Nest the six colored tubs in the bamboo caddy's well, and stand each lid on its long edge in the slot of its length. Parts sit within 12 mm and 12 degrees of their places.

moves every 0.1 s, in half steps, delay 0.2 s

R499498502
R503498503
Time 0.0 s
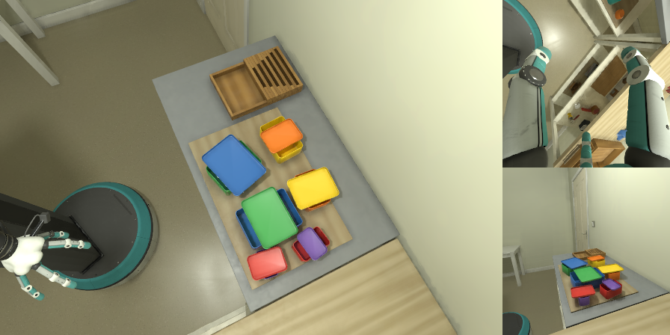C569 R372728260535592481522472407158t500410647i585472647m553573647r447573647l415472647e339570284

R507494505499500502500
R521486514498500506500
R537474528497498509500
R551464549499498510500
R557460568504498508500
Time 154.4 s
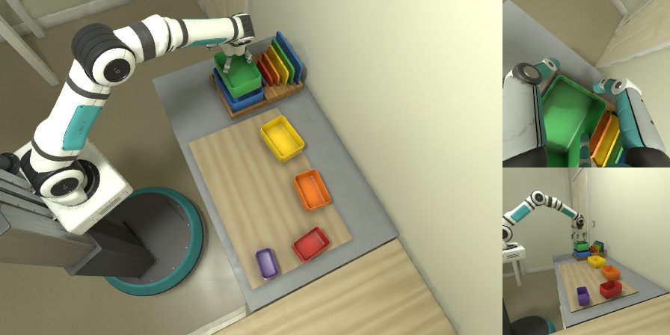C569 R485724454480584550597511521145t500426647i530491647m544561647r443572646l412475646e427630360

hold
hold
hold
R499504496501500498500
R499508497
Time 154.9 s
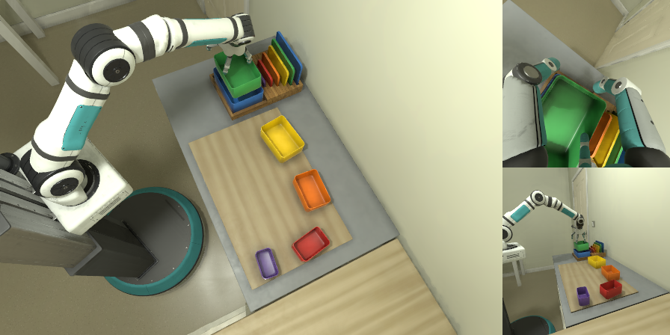C569 R485724454480584551597511520145t500426647i530491647m544561647r443572646l412475646e427630360

R499512497501500498500
R499512496
R496510488
R494506481
R496508486
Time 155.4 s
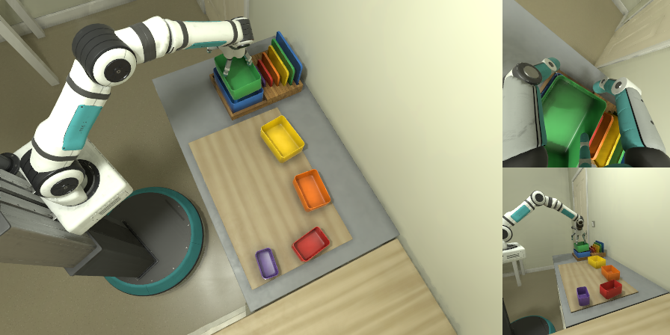C569 R485727454481584551597510521145t500426647i530491647m544561647r443572646l412475646e427630361

R500514494
R502528505496500501500
R505540510492500504500
R507552511490500505500
R509558505490502503500
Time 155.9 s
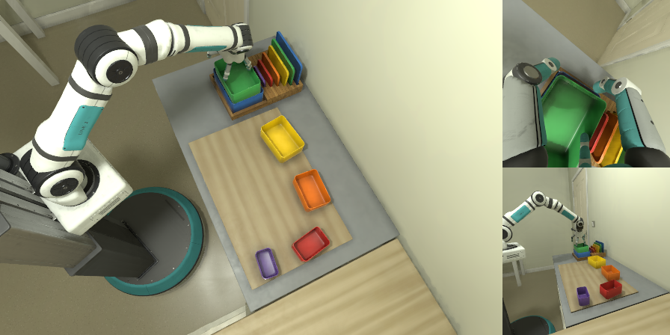C569 R484732453480585549597511520145t500426647i530491647m544561647r443572646l412475646e428631361

R506550500495502502500
R504536495
R502520494
R499510496
R499504497
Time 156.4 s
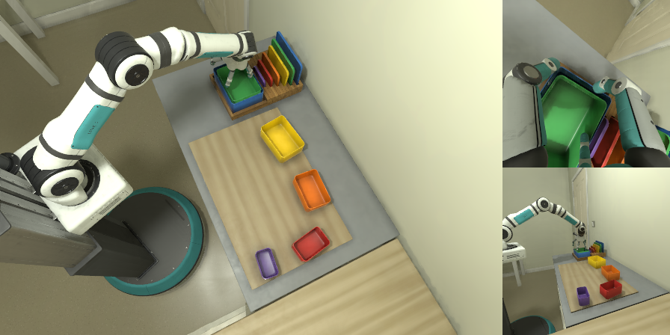C569 R486745454478587545597515519145t500426647i530491647m544561647r443572646l412475646e433641366

hold
hold
Rr505499501l507499502
Rr506498501
hold
Rl504499501
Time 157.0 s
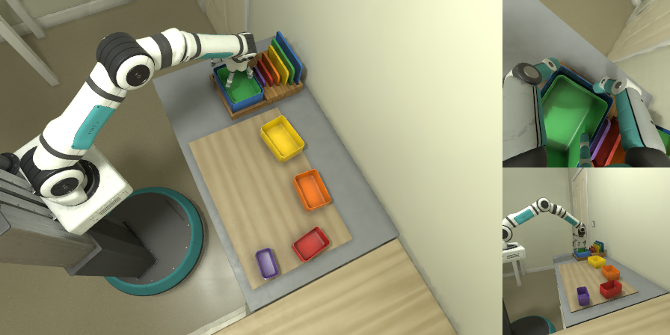C569 R486746454478587545597515519144t500426647i530491647m544561647r444572646l413475646e433642366

Rr501500500l502500500
hold
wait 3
R501490498
R502480494
R510458482499500497500
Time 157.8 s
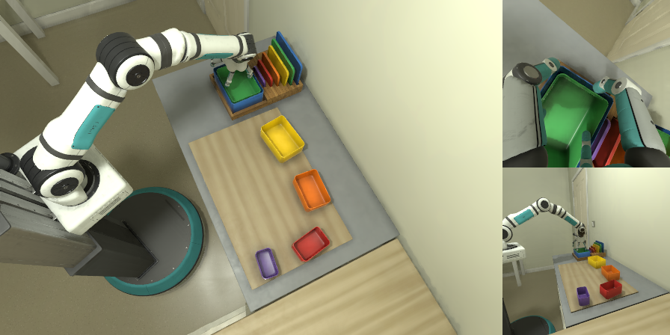C569 R486746454478587545597514519141t500426647i530491647m544561647r449570647l420474648e433641366

R521444465494500492500
R539448435482500473500
R554464411470502453500
R564476400463502447500
R568484395464500452500
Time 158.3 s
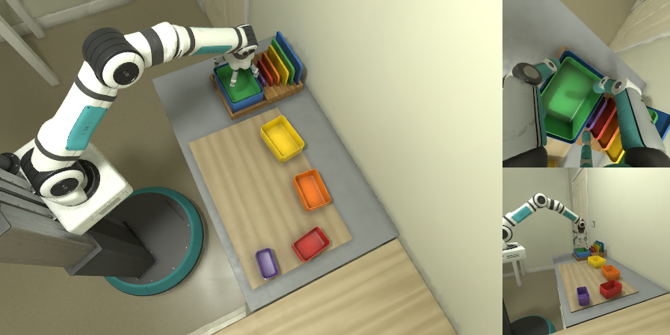C569 R493736444491592537598503518141t500426647i529491647m544561647r450570647l420474647e430634362

R575490388474496472500
R580492384487494494500
R581496382504490520500
R576500391514488539500
R566506407520488545500
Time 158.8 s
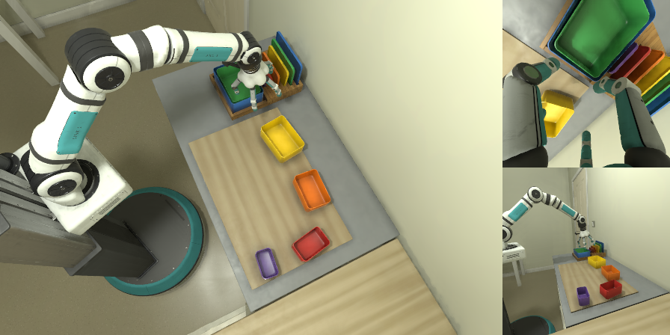C569 R513733415514597518596482523141t500426647i529491647m544561647r450570647l420474647e428626353

R555510422522490541500
R544518435517492529500
R535524447511496518500
R520524467505498510500
R507516486
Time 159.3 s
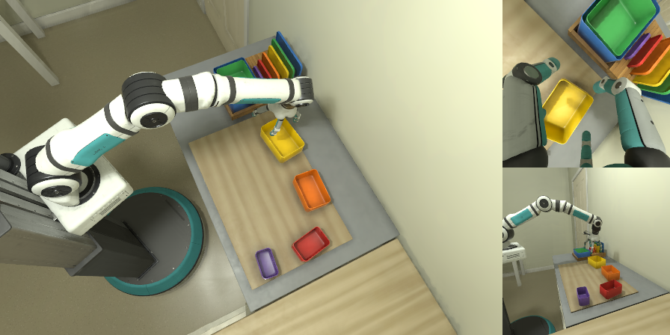C569 R528736394478592533594511531141t500426647i529491647m544561647r450570647l420474647e449643342

R499506497
hold
hold
hold
hold
